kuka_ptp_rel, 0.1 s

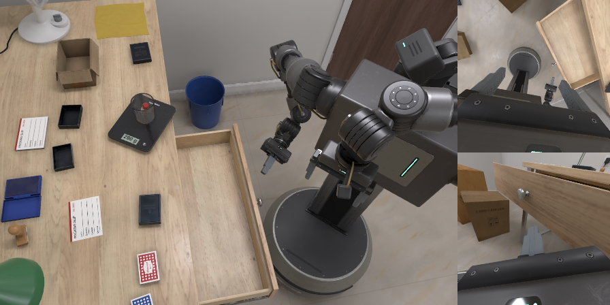R joints -59 35 -37 114 53 28 -5, 150 -312 20, 98 6 -17, 13 -91 40, 0. L joints 159 -10 -117 87 -42 69 -158, 380 -70 524, 0 0 -100, 0 -100 0, 110. Torso joints 694. Camera 861 -81 1276, -47 -26 -84, -56 83 5

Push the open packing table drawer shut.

R: PTP_REL {A1 1.47, A2 -3.92, A3 0.31, A4 2.07, A5 1.72, A6 -3.10, A7 -4.23}
